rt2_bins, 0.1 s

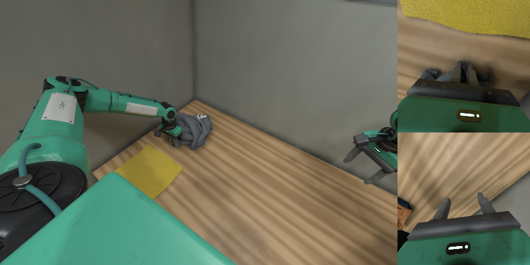R 641 -196 1052, 0 -1 -100, 67 74 0, 67. L 547 491 814, -1 -12 -99, 7 99 -12, 14. Base. Head 34 46. Camera 122 47 1520, 57 39 -72, 56 -83 0

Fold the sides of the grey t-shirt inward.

0 128 128 128 128 128 128 100 128 127 128 125 129 128 230 128 128 128 128 128
